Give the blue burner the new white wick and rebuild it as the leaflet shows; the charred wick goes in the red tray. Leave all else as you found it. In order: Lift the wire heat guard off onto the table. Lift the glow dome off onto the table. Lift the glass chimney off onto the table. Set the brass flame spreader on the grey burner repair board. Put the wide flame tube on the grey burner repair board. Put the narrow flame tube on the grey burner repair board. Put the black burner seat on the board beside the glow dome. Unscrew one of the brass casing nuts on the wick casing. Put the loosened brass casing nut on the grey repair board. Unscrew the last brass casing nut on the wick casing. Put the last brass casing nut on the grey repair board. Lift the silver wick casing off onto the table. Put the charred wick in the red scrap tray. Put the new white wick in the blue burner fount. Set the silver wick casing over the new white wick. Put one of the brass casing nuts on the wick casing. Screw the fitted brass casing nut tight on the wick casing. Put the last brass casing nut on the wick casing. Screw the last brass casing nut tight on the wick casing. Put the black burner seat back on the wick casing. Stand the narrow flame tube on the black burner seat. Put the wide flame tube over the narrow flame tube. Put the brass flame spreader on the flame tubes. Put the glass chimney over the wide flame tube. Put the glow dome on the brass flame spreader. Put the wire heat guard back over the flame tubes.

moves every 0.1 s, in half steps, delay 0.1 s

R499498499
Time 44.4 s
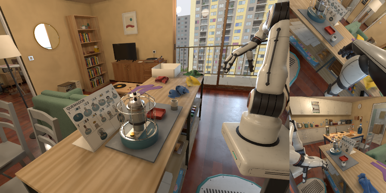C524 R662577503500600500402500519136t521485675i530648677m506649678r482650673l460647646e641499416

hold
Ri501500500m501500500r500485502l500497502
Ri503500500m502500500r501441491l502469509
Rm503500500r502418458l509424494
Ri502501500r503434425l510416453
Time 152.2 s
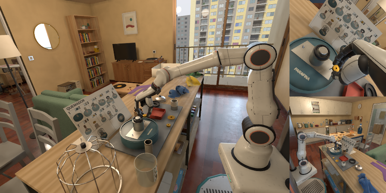C524 R492622453499600500405499532018t521546676i534586678m509585677r486560580l469559573e614533399

R576548553499498499500
R570566547500498500500
R551580536
R534584522
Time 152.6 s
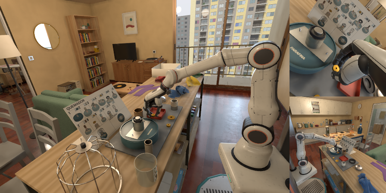C524 R507633464499600500405499530018t521546676i534586678m509585677r485561580l469559573e616533400

R516566509
R506544503
R501518499
R501506499
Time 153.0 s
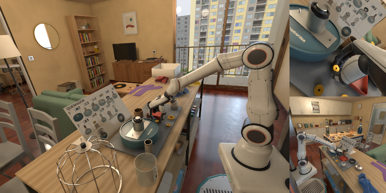C524 R510645466500600500405500531018t521546676i534586678m509585677r485561580l469559573e614533403

hold
hold
R501502499t500506498i499497499m500498499
R503498497t499500500i500499500m500499500
Rt500499500i500501500m500501500
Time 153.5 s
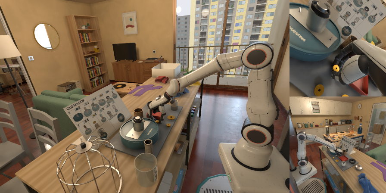C524 R510645466500600500405500531020t521545676i534587678m509585677r485561580l469559573e614533403

R501498499t500499500i500502500m500502500
Rt500498500i500503500m500502500
R500494500t500497500i500503500m500503500
R501478499t500491500i500508500m500509500r500497504l500499502
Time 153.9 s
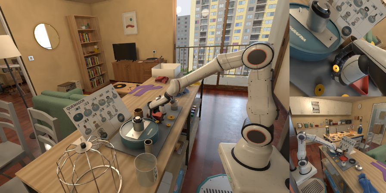C524 R510645466500600500405500531025t521542676i534590678m509588678r485561580l469559573e614533402

R501460499500498500500t500487500i500513500m500515500r500498504l501497508
R495438493500494500500t500484500i500516500m500517500r500498509l500499506
R488422489500490500500t500483500i500517500m500517500r500499506l501499503
R476418476500480500500t500483500i500517500m500517500r500500505l501500502
